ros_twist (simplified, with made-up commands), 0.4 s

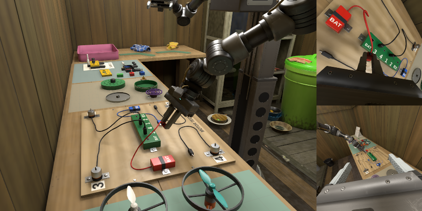R 424 -164 441, 25 94 -25, 97 -24 7, 110. L 492 471 76, 53 -3 -84, 49 -80 34, 15. Base. Camera 611 1132 449, -13 -90 -41, -99 14 0

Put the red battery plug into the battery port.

right_twist: {linear: {x: 0.000, y: 0.000, z: 0.000}, angular: {x: 0.00, y: 0.00, z: 0.00}}
right_gripper: {position: 0.110}
left_twist: {linear: {x: 0.057, y: 0.012, z: -0.001}, angular: {x: 0.63, y: -0.63, z: -0.39}}
left_gripper: {position: 0.000}
cmd_vel: {linear: {x: 0.000, y: 0.000}, angular: {z: 0.000}}
